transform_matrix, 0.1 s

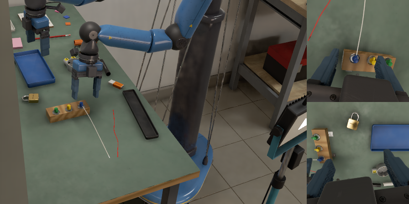R 611 -82 1072, 0 0 -100, 0 -100 0, 94. L 532 107 947, 21 22 -95, 97 -18 18, 70. Camera 1249 1252 1985, -53 -58 -61, -78 61 10
right matrix: 1.000 0.000 0.000 0.611 0.000 -1.000 0.000 -0.082 0.000 0.000 -1.000 1.072; gripper: 0.094
left matrix: 0.133 0.968 0.215 0.532 0.959 -0.181 0.220 0.107 0.252 0.177 -0.952 0.947; gripper: 0.070

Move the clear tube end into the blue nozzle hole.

left matrix: 0.133 0.968 0.212 0.524 0.958 -0.181 0.223 0.101 0.254 0.173 -0.952 0.982; gripper: 0.092
